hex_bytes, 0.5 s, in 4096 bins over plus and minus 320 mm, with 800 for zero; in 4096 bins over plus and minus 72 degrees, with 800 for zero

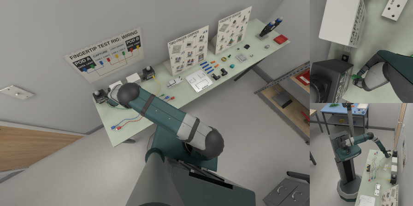R -401 855 344, -89 45 12, 46 85 25, 2, tips 16 35 124, 16 58 126, 7 45 63. Base. Camera 894, 0 93 36, 100 0 0

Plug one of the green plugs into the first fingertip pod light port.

82C7F881C7B880C84FFFF7FF8167F98027E97FE800800800800800800
